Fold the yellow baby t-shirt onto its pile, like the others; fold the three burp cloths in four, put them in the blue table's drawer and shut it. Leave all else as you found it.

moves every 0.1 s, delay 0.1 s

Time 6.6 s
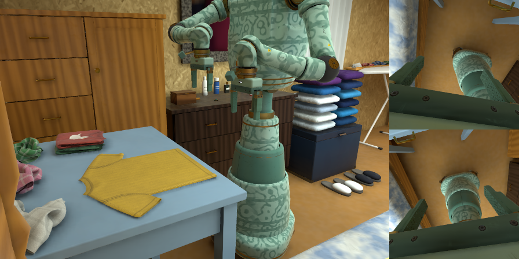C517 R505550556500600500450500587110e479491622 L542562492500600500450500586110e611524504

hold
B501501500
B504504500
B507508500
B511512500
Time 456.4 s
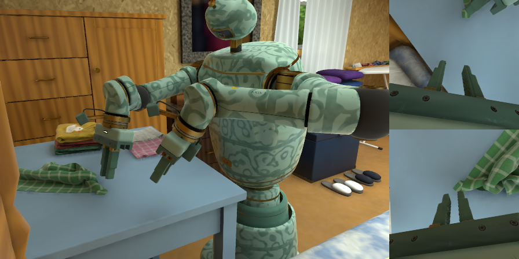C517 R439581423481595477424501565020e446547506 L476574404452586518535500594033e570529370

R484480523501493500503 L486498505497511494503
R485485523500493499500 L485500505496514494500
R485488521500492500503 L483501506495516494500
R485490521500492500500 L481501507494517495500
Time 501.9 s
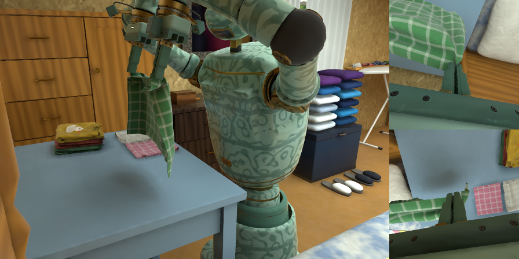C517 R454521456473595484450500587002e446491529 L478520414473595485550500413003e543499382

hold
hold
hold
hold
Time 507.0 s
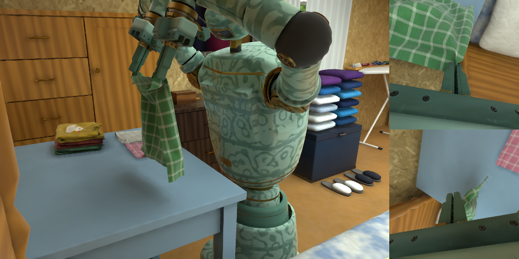C517 R456520456457587475539542582002e459473539 L479520415464591479553501415003e546499381

R509500505505496496500 L509499506506486502500
R510500506505496496500 L510500506506485502500
R510500507505496496500 L510500506507485502500
R509500507505496497500 L509500507507485502500
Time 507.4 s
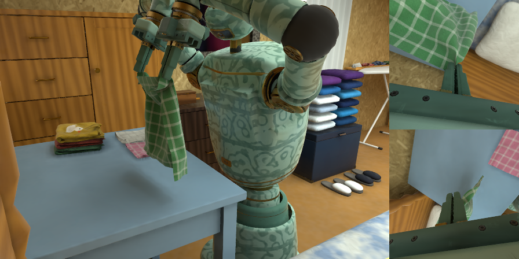C517 R459520458463591479536535586002e459473539 L483520417465592479568509427003e549496382

R509500506504495498500 L509500506506485502500
R509501506504494498500 L510501506506484501500
R509502507504494498500 L510502506507484501500
R509503507504494499500 L509502506507485501500
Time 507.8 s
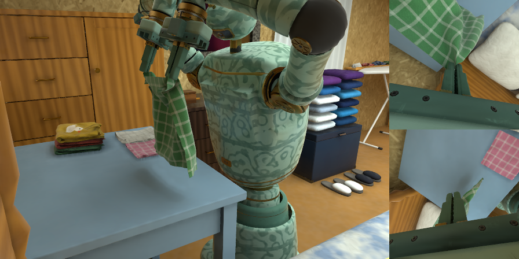C517 R462520460467593481531530590002e459473539 L486521420467592480580517443003e552494382

R508503506503495500500 L508502505505488500500
R506502505502496499500 L507501504504490500500
R504501504502497499500 L505501503503493500500
R502501502
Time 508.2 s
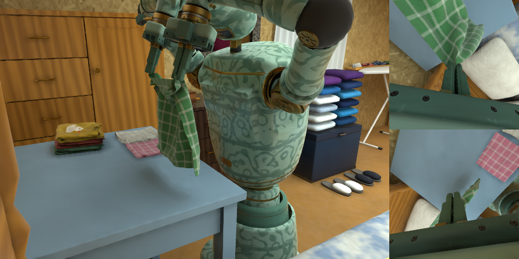C517 R466522463470594482524525594002e458473540 L489522422470594483590522462003e555491383

L501500500500499500500
hold
hold
hold
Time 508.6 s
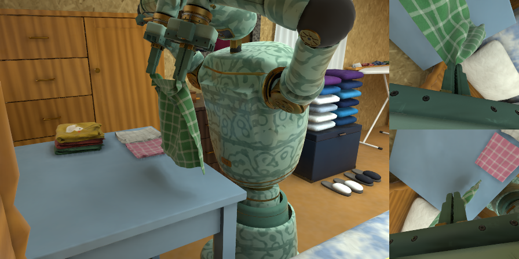C517 R466522463471594483524524594002e458473540 L489522422470594483590522464003e555491383

hold
hold
hold
hold
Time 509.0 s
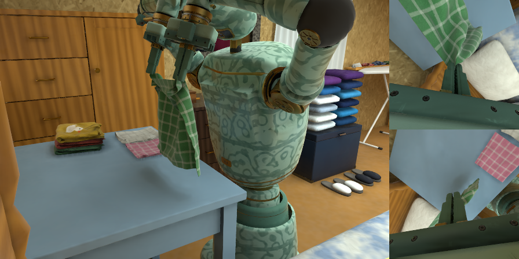C517 R466522463471594483524524594002e458473540 L489522422470594483590522463003e555491383

hold
hold
hold
hold
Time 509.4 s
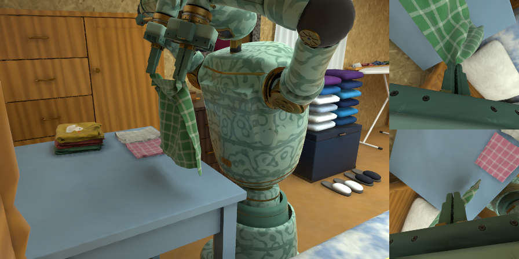C517 R466522463471594483524524594002e458473540 L489522422470594483590522463003e555491383

hold
hold
hold
hold
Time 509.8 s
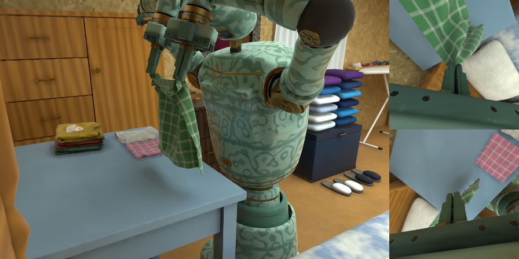C517 R466522463471594483524524594002e458473540 L489522422470594483590522463003e555491383

hold
hold
hold
hold
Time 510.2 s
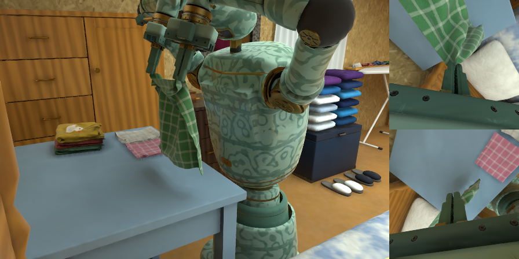C517 R466522463471594483524524594002e458473540 L489522422470594483590522463003e555491383

hold
hold
hold
hold
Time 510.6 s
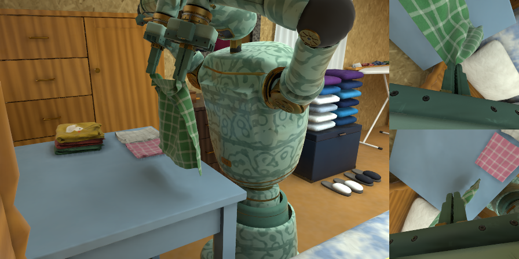C517 R466522463471594483524524594002e458473540 L489522422470594483590522463003e555491383

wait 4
R500505501 L500505500
R498511500 L498511500501499499500
R495517498501500499500 L495517498
R492520496501500498500 L492521495501500498500
R488521494 L489521493501500498500
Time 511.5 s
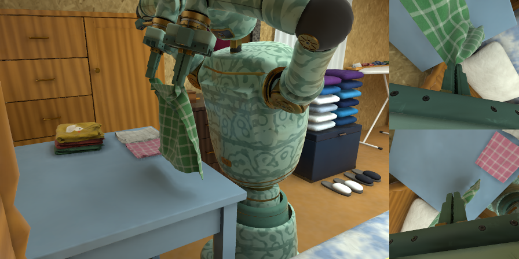C517 R465527462471594484524524594002e455476538 L488527422471594483591521464003e553495382

R485519493501500499500 L486520492
R485518492501500499500 L485519491
R485518491 L484519491500500499500
R484518491501500499500 L484518491500501499500
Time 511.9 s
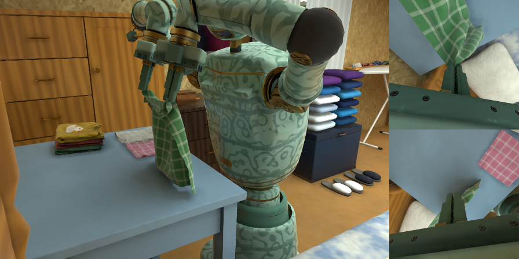C517 R459535459473595485524522594002e451481535 L482536418473595485591520464003e548501380

R484518491501499499500 L484518491500501499500
R484518491 L485518491
R484518491500499500500 L485517491500501500500
R484518491501499500500 L485517491500501500500
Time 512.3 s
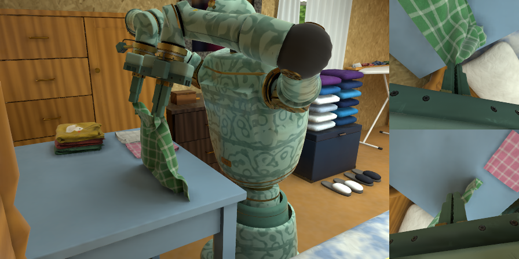C517 R452543455474596486524521595002e447488532 L475544414475596485591518463003e544507378

R484518491501499499500 L484518490500501499500
R484517491 L484518490500501499500
R484518491500499500500 L484518491500501499500
R484518492501497500500 L484517491500502500500
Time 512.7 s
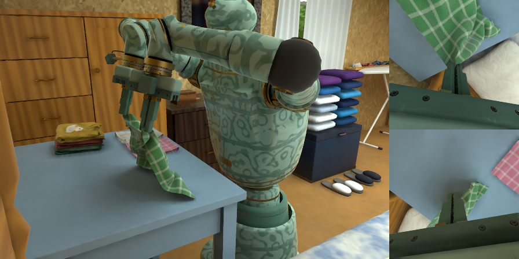C517 R446550451476596486523519595002e444492529 L469550411476596486591517462003e540511378

R484518491501496500500 L484518491499503500500
R484518491501496500500 L484518491499504500500
R485518491501496501500 L485517492499504499500
R485518491501495501500 L485517491499504499500
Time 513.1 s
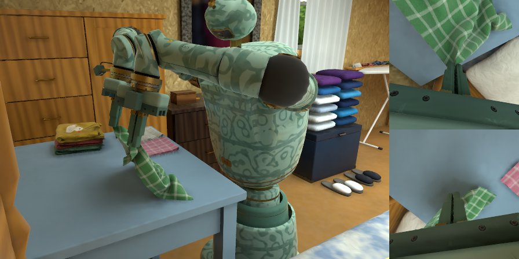C517 R438559447477596487518517597002e441501525 L462559406477596487589516458003e535519378

R485517492501495500500 L485518491499504500500
R484517492501495500500 L484518491499504500500
R484517491501495501500 L484518491499504499500
R484518491501495501500 L484518491499504499500
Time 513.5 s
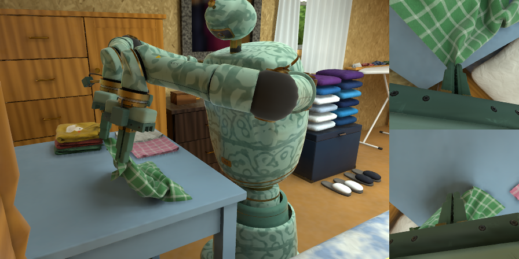C517 R431567443477597487511516598002e439509522 L455567402477597487587514452003e531525379

R484518491501494501500 L485518491499505500500
R484518491502493501500 L485517491498507500500
R485517491502491502500 L484517491497508500500
R484517491502490502500 L484517491497509500500
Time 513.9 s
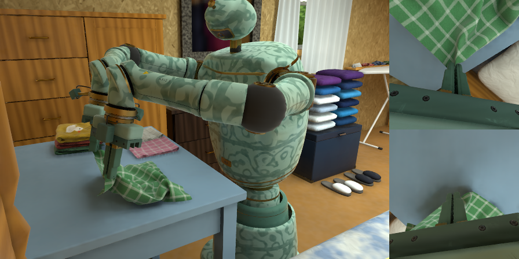C517 R425574440478597487503514599002e439514519 L449574399478597487584512446003e528530380

R484518491502490502500 L484517491497509500500
R484518491502490502500 L484517490497509500500
R484517490501489503500 L483517491497509500500
R484516490501489503500 L483516491497510500500
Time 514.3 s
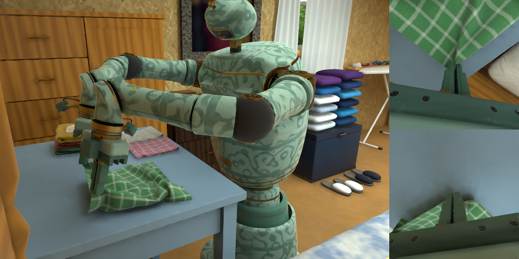C517 R418581436477597488489510599002e439522514 L442582395477596487576509436003e524536383

R484516490502488503500 L483516491497511500500
R484515491502488503500 L484515491496512500500
R486512491502489503500 L486512492496511500500
R489509493501490503500 L488508494497509500500
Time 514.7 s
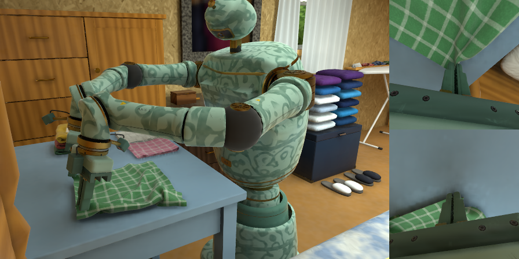C517 R410589432476596487471506595002e442531508 L435590390476596486564505423003e518542387

R492506495501493502500 L492505495498507501500
R496503498500496501500 L496503498
L499501500
L500499500499500500500
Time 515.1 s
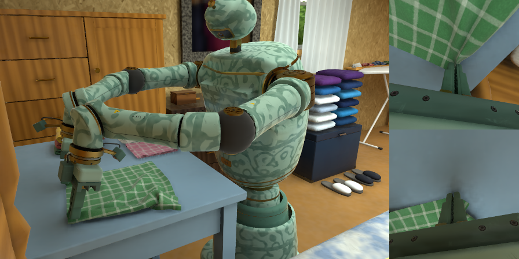C517 R408592430475596486462504593002e443533507 L432592388475596486558503418003e517543389

hold
hold
R501496499501499500523 L501494500500500500523
R501491499501497500528 L501488499501499500527
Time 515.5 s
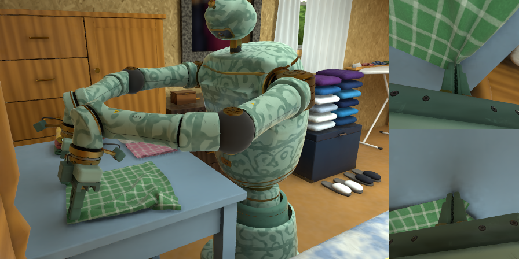C517 R408592430475596485462504593002e443533507 L432592388475596485558502418003e517543389

R501480501502494500500 L503479498502496500500
R501473504503491500500 L506473498503493500500
R503475506503487501500 L507475499503490500500
R505484506503485500503 L507482501504487499504
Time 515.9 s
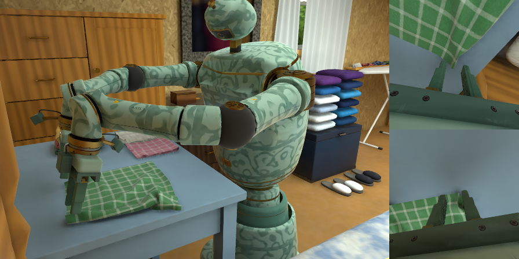C517 R408583431476596486453501588030e443528508 L433583387476596486563505423030e518538388

R505490507504483500500 L507488503505486498500
R507492507504482500500 L508489504506486498500
R510492508504482501500 L509490504505486498500
R511493509504482501504 L510491504505486498503
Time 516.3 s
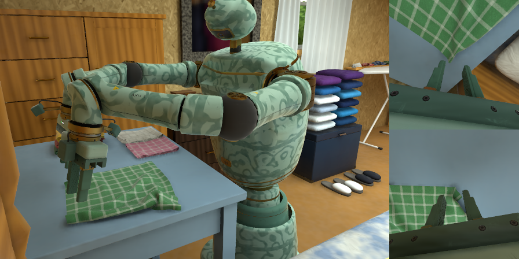C517 R410579433479597486433496574033e440527512 L436578389480597489577509437034e518534387

R511494509504482500500 L510493505505486498500
R511495509504482500500 L511494505505486498500
R512496509504482500500 L511494506506485499500
R512497509504482500503 L511494506506485499503
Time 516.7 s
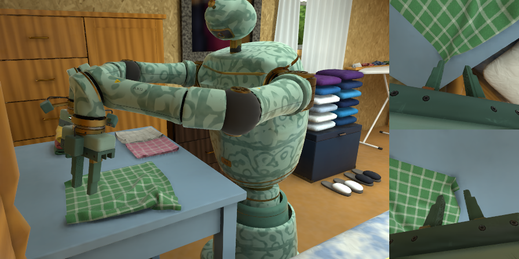C517 R415577437482597486416492553037e438526516 L440575391484599493589511455037e520531386

R512498508504482500500 L510496506505486498500
R512499507504482500500 L510497506505486498500
R512499506503482499500 L510498507505485498500
R512499506503482498500 L510498506504484498500
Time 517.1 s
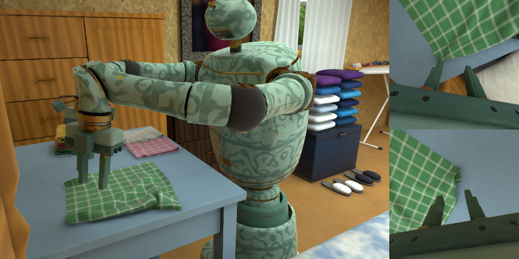C517 R420577440485598487405489529040e436527519 L444574393487599497596512475040e522529384

R511499507503482498500 L509498506503484497500
R512500507502482497500 L509498507504484497500e503490499
R512500506502482497500 L510497507504484498500
R512500506502482498500 L510497507503484498500
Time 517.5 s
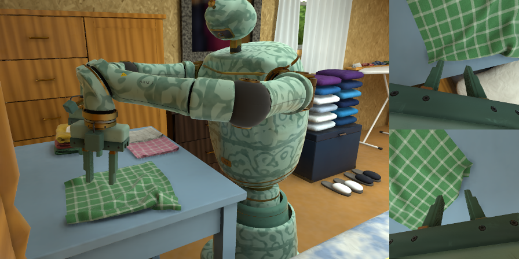C517 R424577443492599487400492503040e435529521 L448573396491600500600509499040e524526384

R512500506502482498500 L510498507503484498500
R512500507502482498500 L509499508504484498500
R512500507502482497500 L510499508504484498500
R512501507502482498500 L509498508504484498503
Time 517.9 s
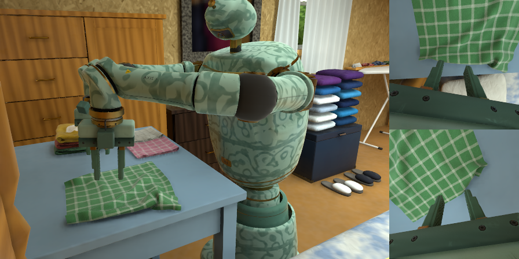C517 R429577445497599488402495480040e435530523 L451573398493600503598506520040e525524383

R511501506502483498500 L508499508503485498500
R509501506502485498500 L508500507503487498500
R508501504502488498500 L507499506503490498500
R506500503501492499500 L505499504502493499500
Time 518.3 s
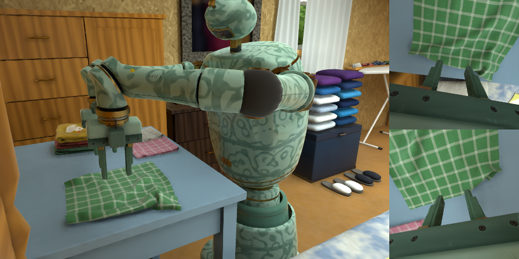C517 R433578447503600491410498457040e434532523 L454573402495600506591502541043e527522382

R503500502501496499500 L502499503501496499500
hold
L500499501500500500500
R501499500
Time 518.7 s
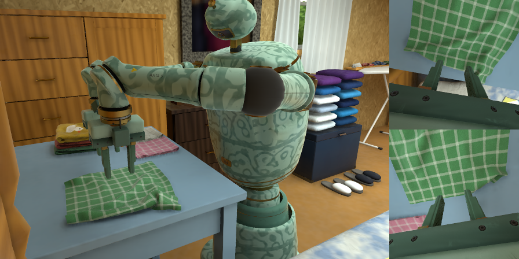C517 R434578448505600493413501450040e434532523 L455573403496600508588500547043e528522382

hold
hold
R500503502
R500508503
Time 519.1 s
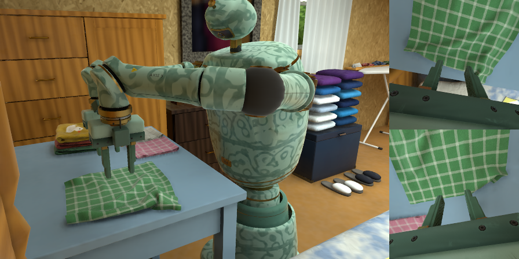C517 R434578448505600493413500450040e434532523 L455573403496600508588500547043e528522382

R501513505
R501517505499500500500
R501519504
R500518503
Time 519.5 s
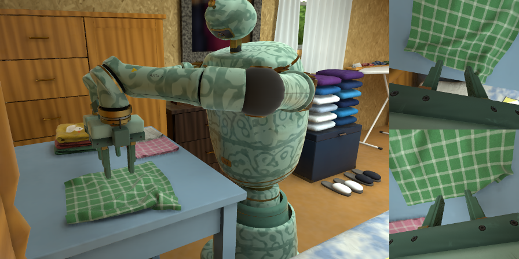C517 R435583449504600493413500450040e433535525 L455573403496600508588500547043e528522382

R501517501
R501516501
R501512500
R500508501
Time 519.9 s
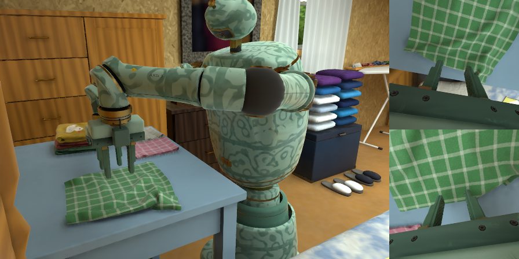C517 R435591450504600492413500450040e433541526 L455573403496600508588500547043e528522382

R500504500
hold
hold
R501499501
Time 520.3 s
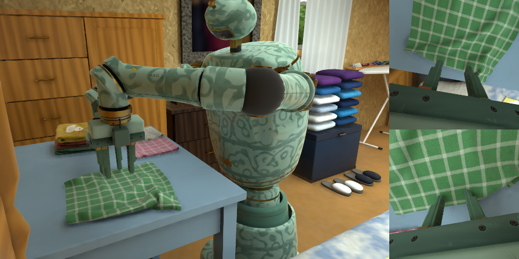C517 R434593450505600492413500450040e434542526 L455573403496600508588500547043e528522382

hold
hold
R500500500
R500503500
R501505500
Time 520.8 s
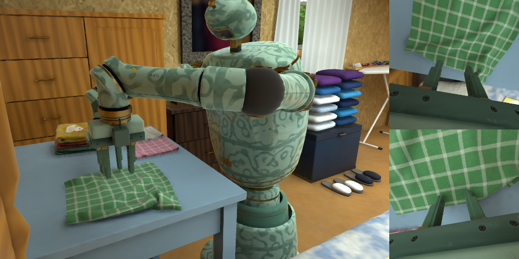C517 R434593450504600492413500450040e434542526 L455573403496600508588500547043e528522382

R501505500
R501504500
R501504500
hold
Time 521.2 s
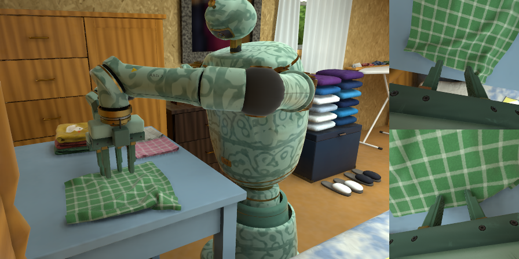C517 R434595450504600492413500450040e434543526 L455573403496600508588500547043e528522382

hold
R501503500500500500493
hold
hold
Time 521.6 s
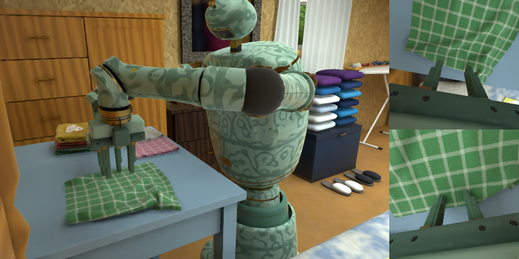C517 R434595450504600492413499450033e434543526 L456573403496600508588500547043e528522382

hold
R501503500500500500493
hold
R501503501500500500493
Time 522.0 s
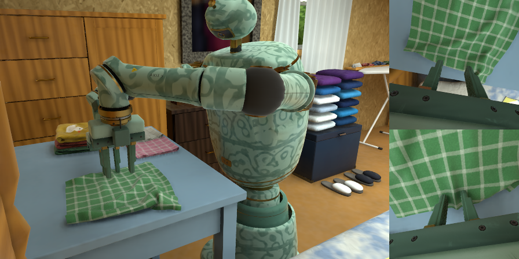C517 R435595450504600492413499450026e434543526 L456573403496600508588500547043e528522382

hold
R500503501500500500494
hold
hold
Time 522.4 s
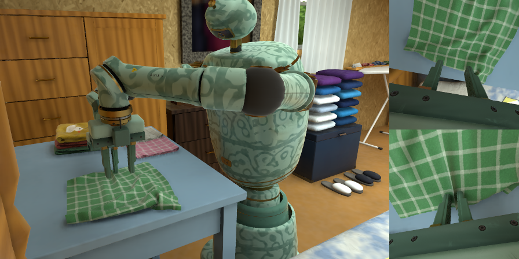C517 R435595450504600492413499450014e434543526 L456573403496600508588500547043e528522382

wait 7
R500504500
hold
R500503501
hold
hold
hold
hold
hold
hold
R500504501
hold
hold
R500503501
hold
hold
hold
hold
R500504500
hold
R500503501
hold
hold
hold
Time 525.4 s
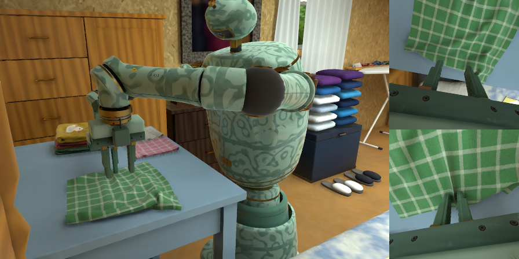C517 R435595450504600492413499450014e434543526 L456573403496600508588500547043e528522382

hold
R500504501
hold
hold
R500503501
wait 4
R500504501
hold
hold
R500503501
hold
hold
hold
R500504501
R500504501500500500493
R500503501500500500493
hold
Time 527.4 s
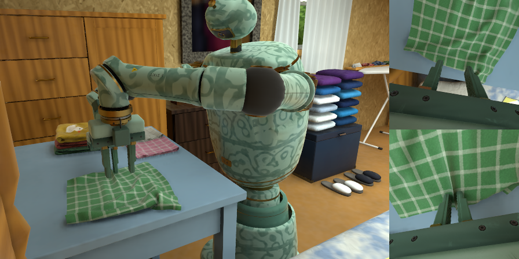C517 R435595450504600492413499450004e434543526 L456573403496600508588500547043e528522382

hold
R500504501
hold
R500503501
hold
hold
hold
R500504501
hold
hold
R500503501
hold
hold
hold
R500504500
hold
R500503501
hold
hold
hold
hold
R500504501
hold
hold
R500503501
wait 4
R500504501
hold
hold
R500503501
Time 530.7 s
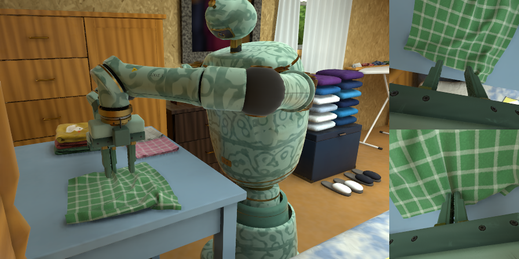C517 R435595450504600492413499450004e434543526 L456573403496600508588500547043e528522382

hold
hold
hold
R500504501
hold
hold
R500503501
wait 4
R500504501
hold
hold
R500503501
hold
hold
hold
R500501500500500500506
R500501501
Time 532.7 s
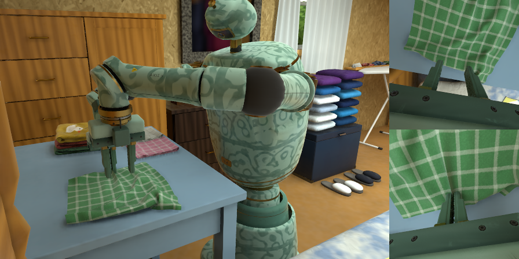C517 R435595450504600492413499450004e434543526 L456573403496600508588500547043e528522382

hold
R501501501500500500497
R500501501500500500495
R500501501500500500495 L501500500
